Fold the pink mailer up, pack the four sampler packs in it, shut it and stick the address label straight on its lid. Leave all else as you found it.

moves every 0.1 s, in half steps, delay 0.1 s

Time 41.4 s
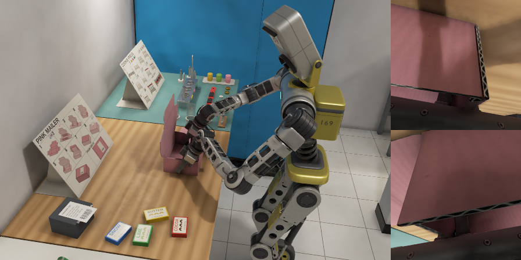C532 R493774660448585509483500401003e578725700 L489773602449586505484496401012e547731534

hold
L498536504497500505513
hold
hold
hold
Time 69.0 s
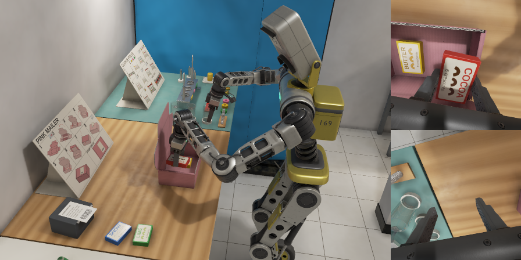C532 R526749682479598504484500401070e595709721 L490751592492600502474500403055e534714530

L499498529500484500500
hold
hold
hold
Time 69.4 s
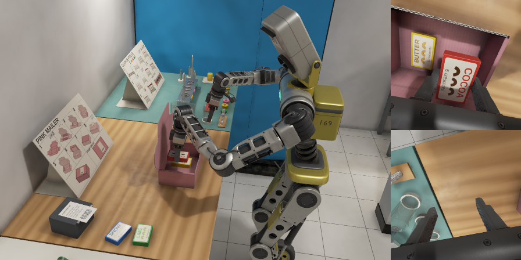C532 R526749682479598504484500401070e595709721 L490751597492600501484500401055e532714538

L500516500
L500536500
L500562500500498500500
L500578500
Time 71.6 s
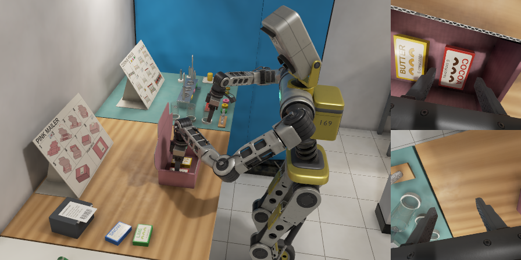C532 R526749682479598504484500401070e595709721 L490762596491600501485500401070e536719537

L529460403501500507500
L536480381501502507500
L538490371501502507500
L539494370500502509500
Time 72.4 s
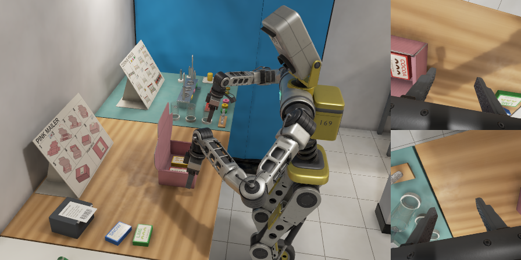C532 R526749682479598503484500401070e595709721 L503750554480598504484500401070e556711494

hold
hold
B501500500
B509500500
B524500500
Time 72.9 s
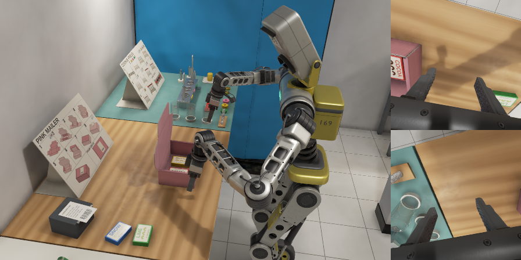C532 R526749682479598504484500401070e595709721 L504750551480598504484500401070e557710492

B539500501
B549500501
B551500501
B546500501
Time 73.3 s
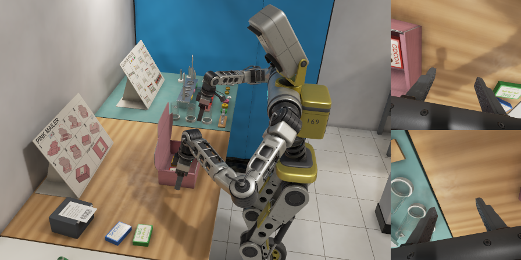C532 R511749684479598504484500401070e581709724 L490750553480598504484500401070e543710495

B534500501
L502498501499500502500 B518500501
hold
L504498500
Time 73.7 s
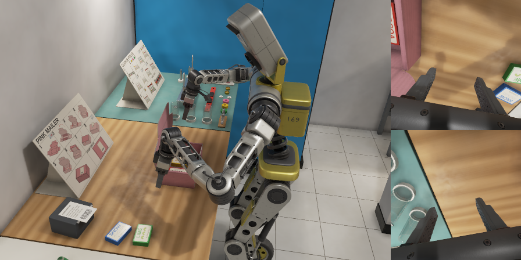C532 R495750686479598503485500401070e565709726 L474750556480598503484500401070e528710497

hold
hold
hold
hold
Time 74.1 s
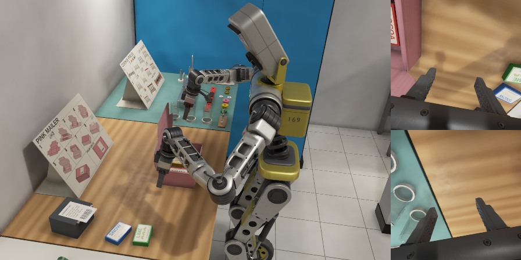C532 R496749686479598503485500401070e565709726 L475750556479598503484500401070e529710497

L497502485500512500500
L489504468500526500500
L485504445500544500500
L481506427500558500500
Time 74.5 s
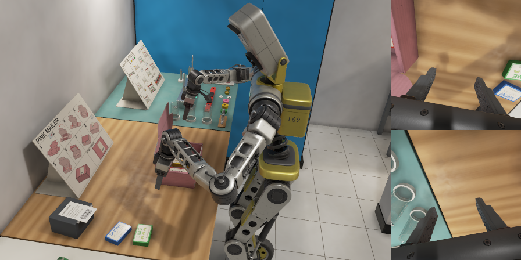C532 R496749686479598503485500401070e565709726 L474750552480598505475500403070e530708494

L478508419500564500500
L479508418500568500500
L480508416500568500500
L480508416500568500500
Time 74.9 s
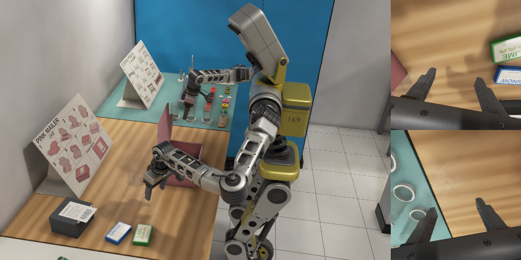C532 R496749686479598503485500401070e565709726 L469752536484598514434500425070e537699487

L478508415500570500500
L478508415499570502500
L479510418499568502500
L482508421497564501500
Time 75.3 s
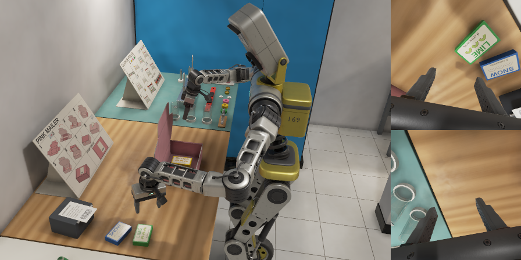C532 R496749686479598503485500401070e565709726 L465754517493598520406500466070e538697486

L487506437498550499500
L490504457498534499500
L495504479499518502500
L498502495499506502500
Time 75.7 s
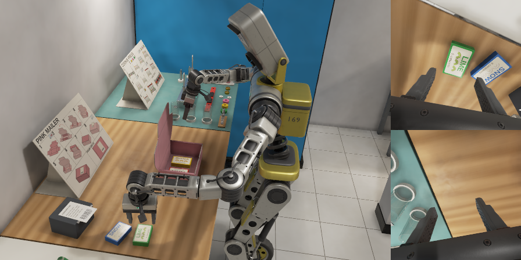C532 R496749686479598503485500401070e565709726 L462755503501598521400501503070e533699489

hold
hold
L500524504500502500500
L500550509500504500500
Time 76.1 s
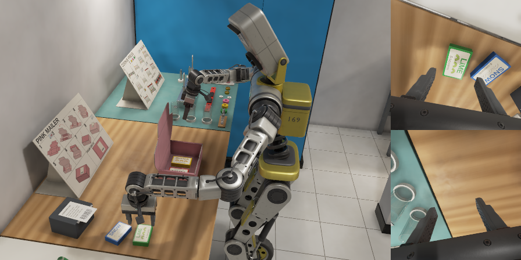C532 R496749686479598503485500401070e565709726 L462755502501598521400500506070e533699489

L501574516498504499500
L501582516498504499500
L502566514500504500500
L500538509
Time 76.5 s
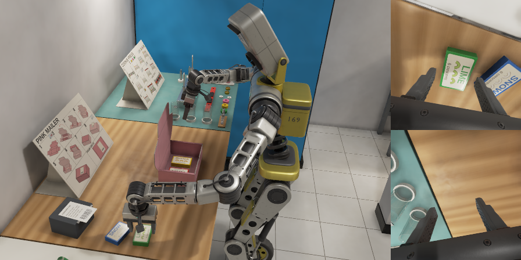C532 R496749686479598503485500401070e565709726 L462769505502598520400501509070e532704492

L500516504
hold
hold
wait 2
L500500500500500500483
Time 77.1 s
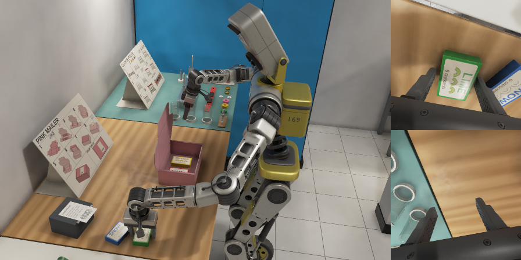C532 R496749686479598503485500401070e565709726 L462775507502598520401500510070e531707493

hold
hold
hold
L500498500
L500484500
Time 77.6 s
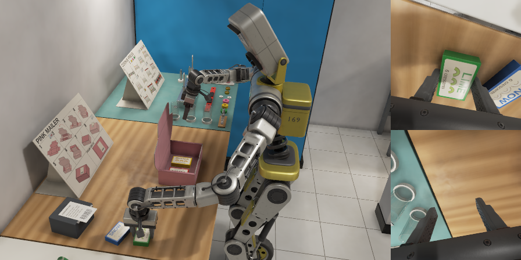C532 R496749686479598503485500401070e565709726 L462775507502598521401500510055e531707493

L500462500
L499432502
L502410510500496500500
L507416535500486500500
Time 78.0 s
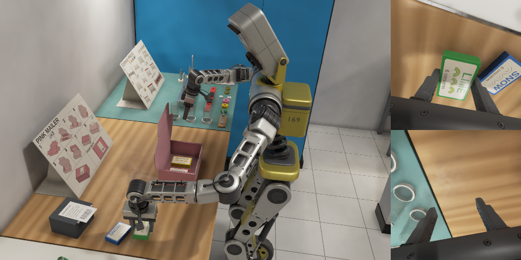C532 R496749686479598503485500401070e565709726 L462764507502598520400500510055e532704491

L511438566500476500500
L515464595500466500500e505490494
L519482613500460500500
L527490619503456499500
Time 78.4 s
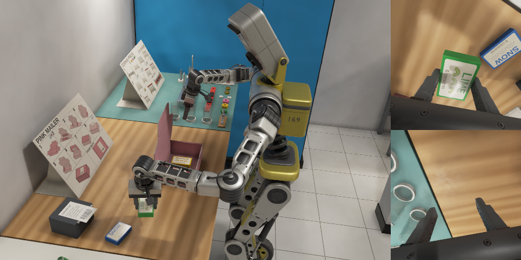C532 R496749686479598503485500401070e565709726 L464752523497598520401500489055e534699489

L535494617503454499500
L552496605502454501500
L569496594500456500500
L576498588501456498500
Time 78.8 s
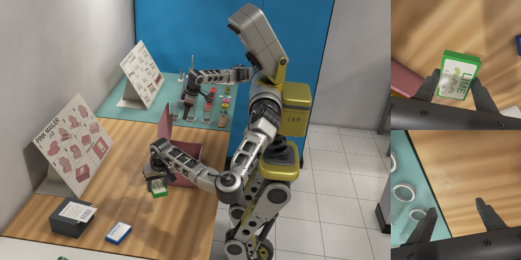C532 R496749686479598503485500401070e565709726 L474751547490598518410499457055e534702490

L572500593503454499500
L551502602503454499500
L530500614501454498500
L519500622501456498500
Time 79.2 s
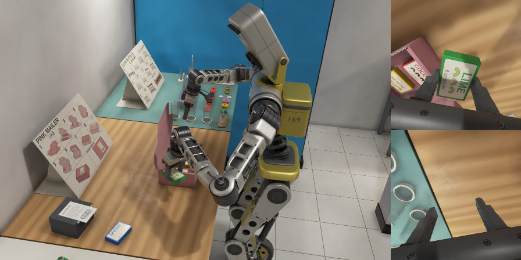C532 R496749686479598504485500401070e565709726 L487751568485598515429500430055e530710496

L516500623500456500500e434554617
L516500623500454500500e429520617
L516498623500454500500e425488612
L515498620502456501500e429466612
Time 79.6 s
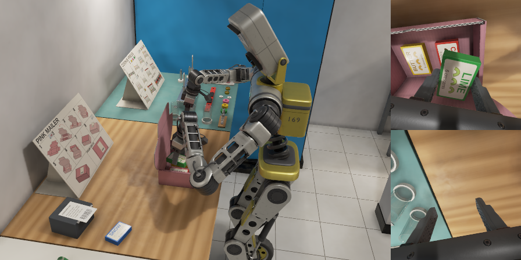C532 R496749686479598504485500401070e565709726 L491751595481598508456500410055e515720520

L516500614503460499500e440458609
L513500590503468499500e459462589
L509500558500478500500e477472562
L503500529503488499500e491486531
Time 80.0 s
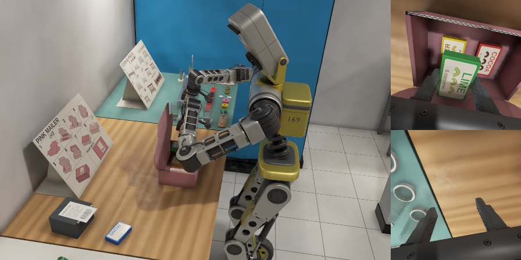C532 R496749686479598503485500401070e565709726 L493751617479598503482499402055e502713543

L502500510503496499500
hold
hold
L498520499
L497544501
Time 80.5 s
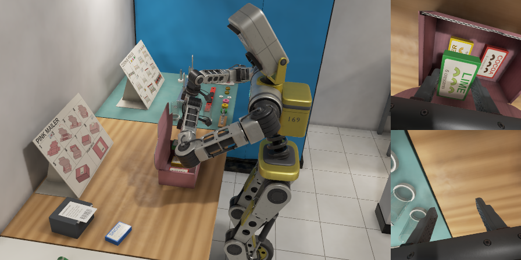C532 R496749686479598503485500401070e565709726 L494751619480598503485500401055e501711547

L497568501
L496578503
L499564502
L502538501
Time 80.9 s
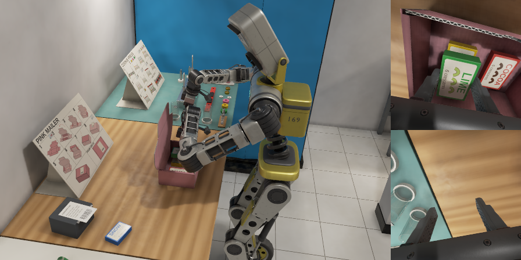C532 R496749686479598503485500401070e565709726 L493764620480598503485500401055e504716546

L500516500
L500504500
hold
hold
L500502500500498500515
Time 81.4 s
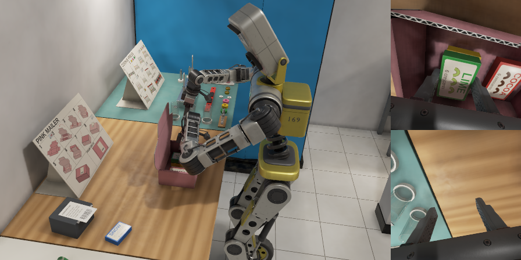C532 R496749686479598503485500401070e565709726 L493769620480598503485500401055e506718546

hold
hold
hold
L500488500
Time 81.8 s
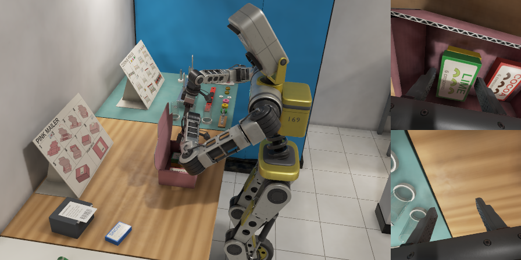C532 R496749686479598503485500401070e565709726 L493769620480598503486500401070e506719546

L500472500
L498450495e486476497
L497428485500496500500e482468491
L491430460500488500500e488472471
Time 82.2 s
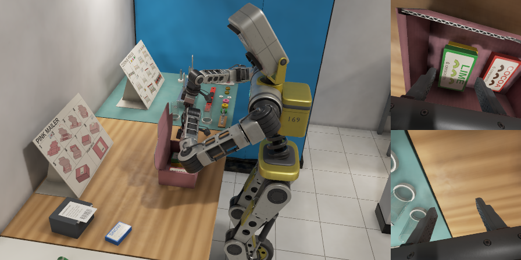C532 R496749686479598503485500401070e565709726 L493761619479598503486500401070e504716546

L487454424500478500500e500482437
L480478393500470500500e512486410
L477492378500466500500
L478498372498464499500
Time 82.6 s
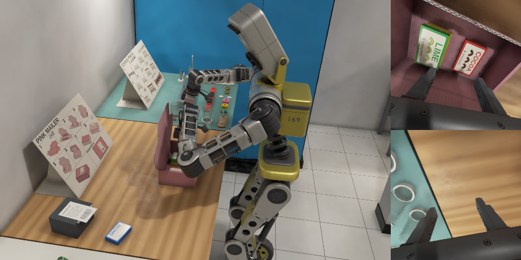C532 R496749686479598503485500401070e565709726 L490752601479598500504501400070e504711533

L478498372498464499500
L478500372498464499500
L478500372500464500500
L476498371500464500500
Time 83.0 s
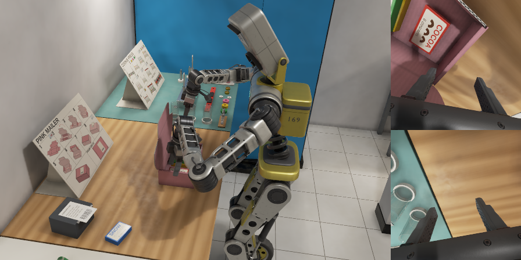C532 R496749686479598503485500401070e565709726 L485752573480598494531500405070e514708510

L478498372500464500500e562454422
L470500379498466499500e554456438
L454502391498466499500e539468459
L436504405500466500500e518482482
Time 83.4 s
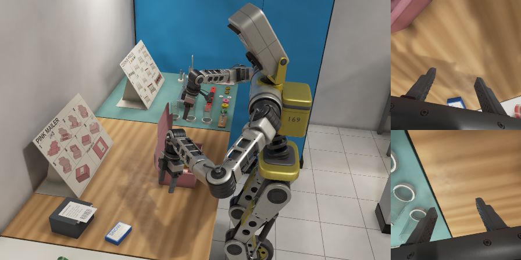C532 R496749686479598503485500401070e565709726 L479752546483598489555500416070e527699493

L421506417499466502500e495494502
L413508424499468502500
L410508430500468500500
L409508431500468500500
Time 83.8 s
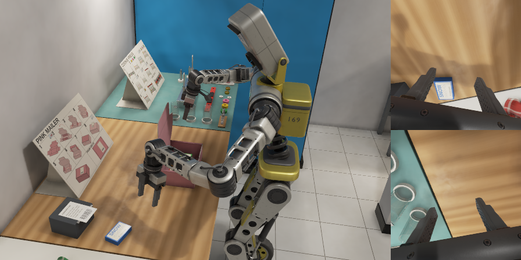C532 R496749686479598503485500401070e565709726 L462753527486598485574500433070e528697492

L411508432497470501500
L424506441497474501500
L445504458499480502500
L465504476499488502500
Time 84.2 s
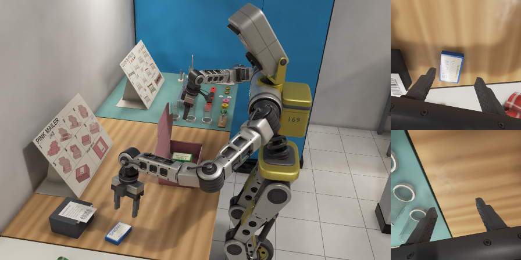C532 R496749686479598503485500401070e565709726 L444755514491598482587500451070e519699499

hold
hold
hold
L500500500
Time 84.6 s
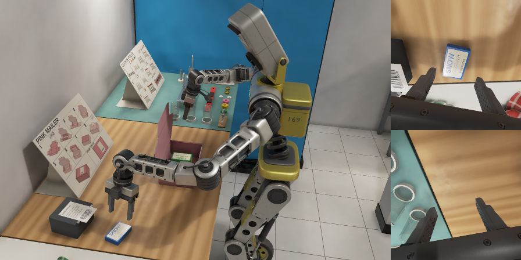C532 R496749686479598503485500401070e565709726 L441755512490598482589500454070e516699502

L496512498
L494534495500498500500
L493560492
L491582487500498500500
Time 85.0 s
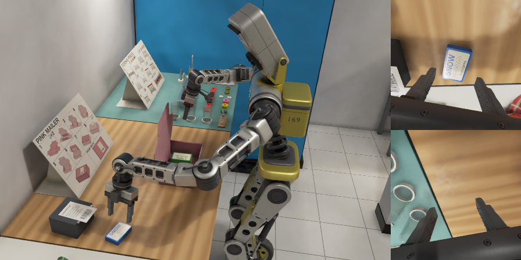C532 R496749686479598503485500401070e565709726 L441760511491598482589500455070e516700503

L491578487
L496554491
L497526496
hold
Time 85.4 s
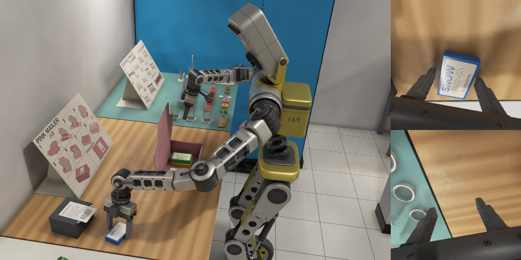C532 R496749686479598503485500401070e565709726 L439774508491598482589500455070e514706508

hold
L501500498
hold
L500500500500498500483
hold
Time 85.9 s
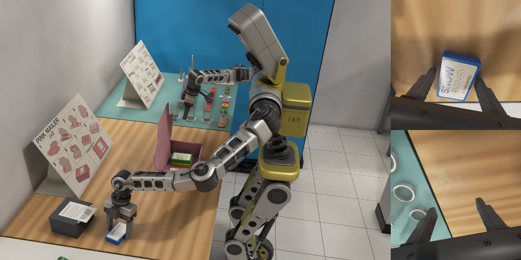C532 R496749686479598503485500401070e565709726 L439775508491598482589500455070e514706508

hold
hold
L500490500
L500474500
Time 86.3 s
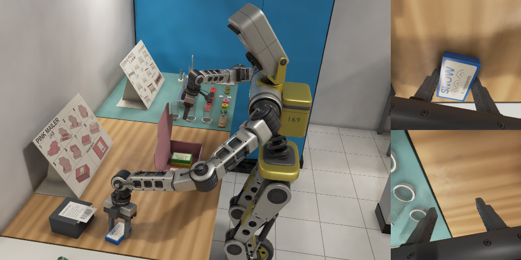C532 R496749686479598503485500401070e565709726 L439775508491598481590500456055e514706509

L500450500e502474483
L501422503500502500500
L514412512500512500500
L535426529500526500500
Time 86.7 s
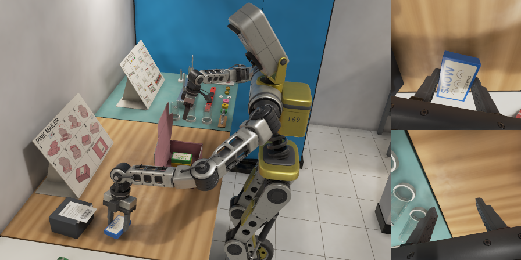C532 R496749686479598503485500401070e565709726 L439764509491598481590500455055e515702505

L556450549500540500500
L576474566501556498500
L589488577501566498500
L593492581501568498500
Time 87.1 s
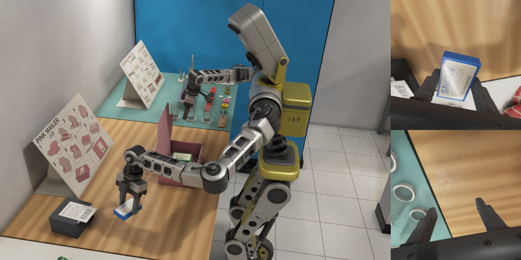C532 R496749686479598503485500401070e565709726 L450752518485598485573500431055e523697495

L592494583501568498500
L592494585501568498500
L575494587501568498500
L545496592501566498500e484504510
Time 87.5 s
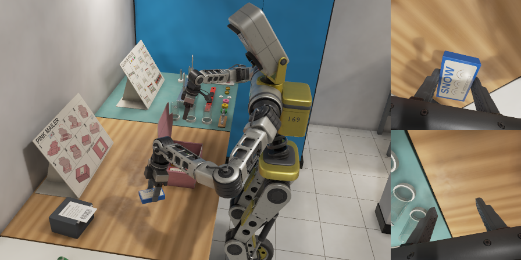C532 R496749686479598503485500401070e565709726 L470750536480598493530500405055e532694488

L515500586501556498500
L495500567500542500500
L490500542500526500500
L494500517
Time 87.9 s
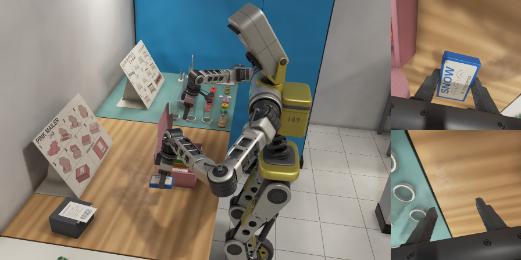C532 R496749686479598503485500401070e565709726 L475749553479598502489500401055e527697492

hold
hold
hold
B498500500
B490500497
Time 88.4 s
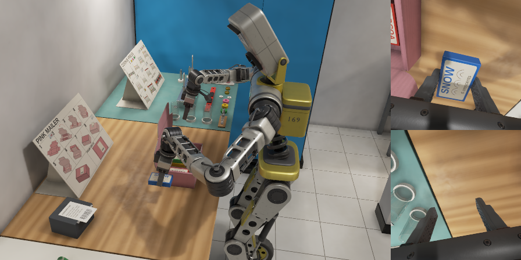C532 R496749686479598503485500401070e565709726 L475749555479598503484500401055e526698493

B475500493
B461500489
B452501487
B452501487
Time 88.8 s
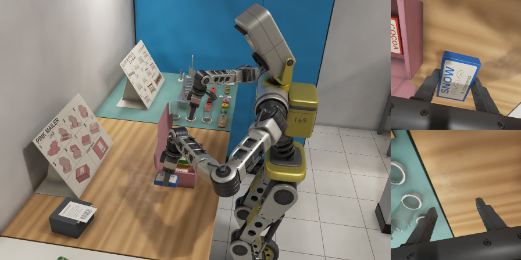C532 R507750686479598504483500401070e577709725 L483750556480598503482500402055e533698493

B459500489
B474500493
hold
hold
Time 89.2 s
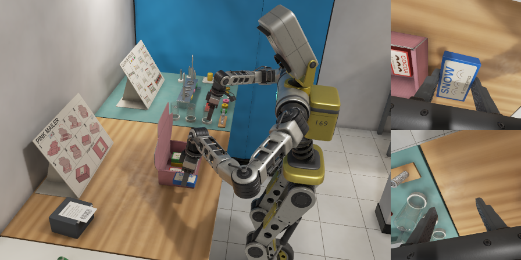C532 R528749686479598505480500402070e598709722 L500749556479598504479500402055e547698492

hold
hold
hold
hold
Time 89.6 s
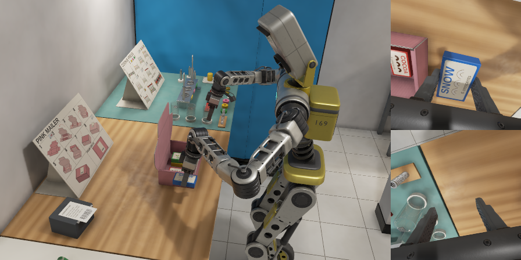C532 R527749686479598505480500402070e598709722 L499749556480598504479500402055e546698492

L494500526
L488500554500498500500
L481502591500496500500
L476504618500494500500
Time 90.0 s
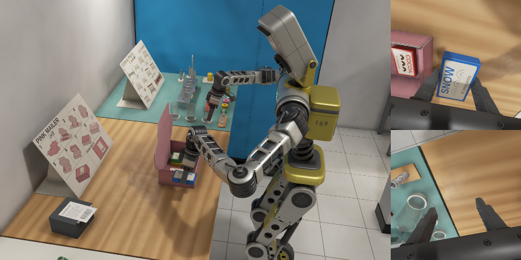C532 R527749686479598505480500402070e598709722 L497750562480598504480500402055e542700496

L473504632500494500500
L473502628500494500500
L478500601e461506595
L485500569502496501500e476498564
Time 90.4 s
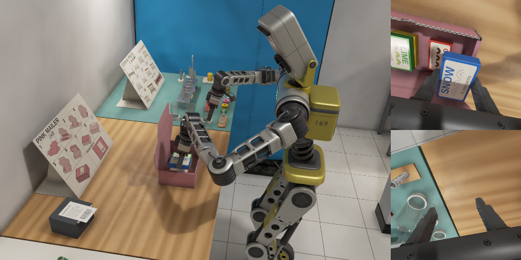C532 R527749686479598505480500402070e598709722 L492750589480598503484500401055e529707520

L492500534
L499500511
hold
hold
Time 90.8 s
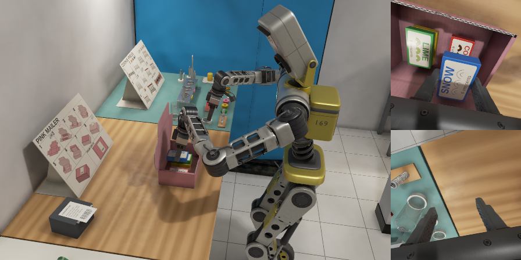C532 R527749686479598505480500402070e598709722 L490750598480598503486500401055e525707529

L501522498
L502546496
L505570496
L505580496
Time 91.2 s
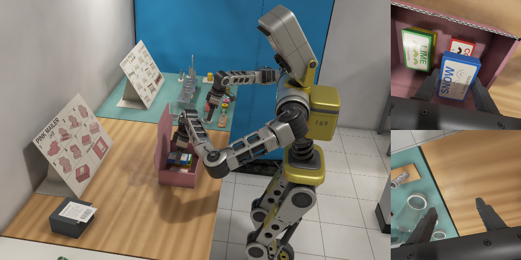C532 R527749686479598505480500402070e598709722 L490755598480598503486500401055e526709529

L504564497
L502538501499500502500
L502516501
hold
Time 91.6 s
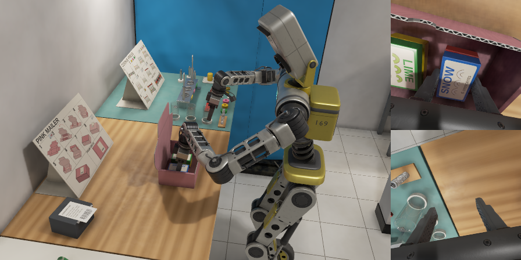C532 R527749686479598505480500402070e598709722 L491769597479598503486500401055e529714529

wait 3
L498502499
hold
hold
R500500500500500500466 L498500499500500500515
hold
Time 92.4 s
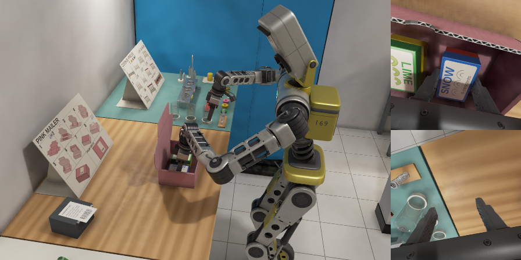C532 R527749686479598505480500402070e598709722 L491769597479598503486500401055e530714529

hold
hold
R498498499500498500500 L500498500
R490492493498490504500 L500484500
